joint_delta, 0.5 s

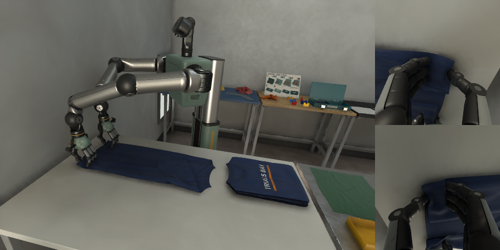R joints 92 12 -114 84 -65 10 17, 520 -31 21, -8 5 -100, -82 56 10, 35, tips 0 -28 145, 23 24 147, 0 25 147, -23 25 147. L joints 91 3 -126 48 -67 26 -76, 647 127 20, -7 4 -100, 82 -57 -8, 36, tips 0 29 145, 23 -25 147, 0 -25 147, -23 -25 147. Torso joints 728. Base. Camera 545 1125 645, -39 -83 -41, -92 40 6

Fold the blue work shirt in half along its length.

R494502506504502505505470t500521494i500487497m500487497r500488497 L499499493503488504498471t500479494i500514497m500512497r500512497 B500500500
